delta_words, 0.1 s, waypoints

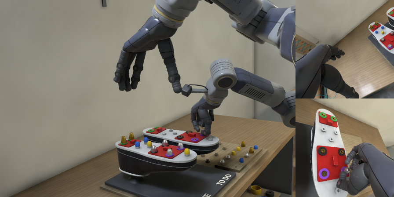R 153 330 964, 0 100 0, -31 0 95, 10, tips 18 29 106, 18 65 108, 6 43 74, -10 40 66, -21 39 59. L 4 103 618, 0 100 0, 77 -1 -64, 96, tips 15 12 123, 21 -106 124, 4 -106 125, -13 -107 122, -28 -104 102. Base. Camera 482, -1 20 98, 100 6 0

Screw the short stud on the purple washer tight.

R right 8 up 2 away 1 tipaway 0 close 1t500500500i500500500m500500499r500499500l500500499 L right 4 up 2 tipaway 0
